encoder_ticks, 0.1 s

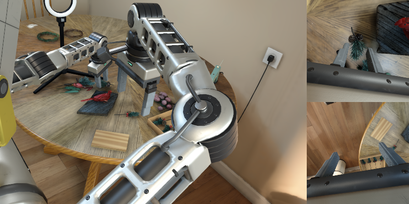R joints 119 3 -91 77 118 -95 75, 403 58 295, 1 4 -100, 1 100 4, 96. L joints 69 35 -29 26 38 -80 96, 597 516 30, 20 10 -98, -88 -42 -22, 42. Torso joints 306. Camera 33 -388 700, 58 58 -57, 77 -62 15
3406,2086,1016,2920,3395,963,2905,96,2830,2447,1719,2343,2481,1140,3135,42,306

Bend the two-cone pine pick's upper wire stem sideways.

3354,2094,1019,2960,3341,1097,2959,56,2830,2479,1733,2436,2495,1053,3144,32,306
